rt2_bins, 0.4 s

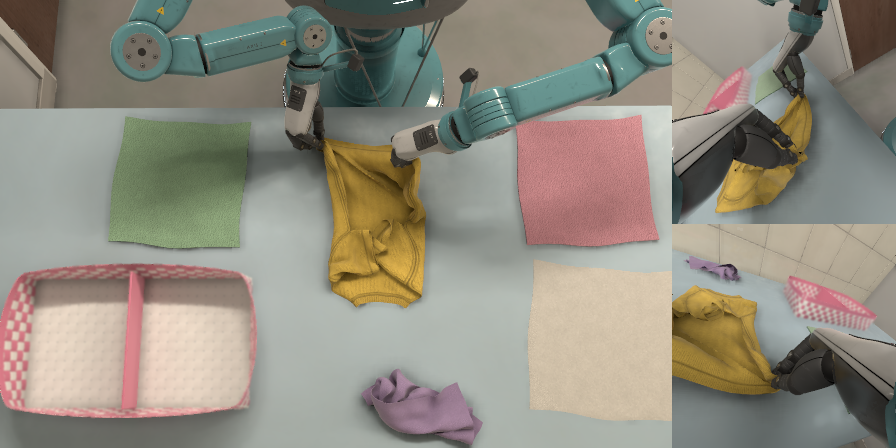R 400 -111 818, 21 28 -94, 85 -52 3, 0, tips 14 40 125, 21 50 126, 4 48 125. L 436 58 859, -8 -1 -100, -25 97 1, 0, tips 16 -40 126, 22 -54 126, 2 -48 126. Base. Camera 856 -67 2042, -23 -1 -97, -1 100 0

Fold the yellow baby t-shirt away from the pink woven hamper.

0 125 128 126 128 128 125 255 128 128 128 128 128 128 128 128 128 113 150 120 105 125 128 255 128 128 128 128 128 128 128 128 128 128 128 128
